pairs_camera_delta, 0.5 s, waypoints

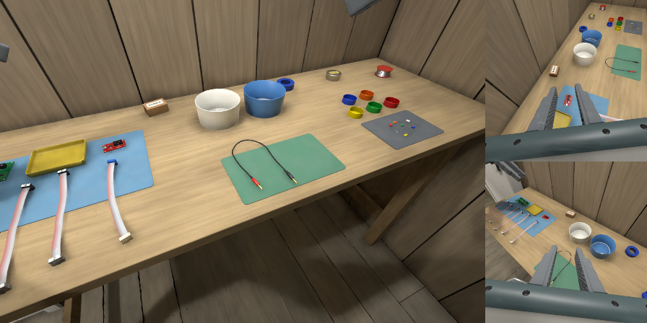R 155 -213 306, -70 23 67, 51 -50 70, 36. L -373 -168 343, 51 6 86, 79 38 -49, 36. Base. Head 0 44. Camera 368, 0 -72 -70

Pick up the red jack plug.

R: position x=+30 y=+58 z=+78 rotation rx=-8.7 ry=+19.3 rz=+0.0 | L: position x=+205 y=+41 z=+26 rotation rx=-20.6 ry=-19.1 rz=-16.1 | base forward=+0 left=+0 turn_left=+0.0 | head pan=+0.0 tilt=-0.2
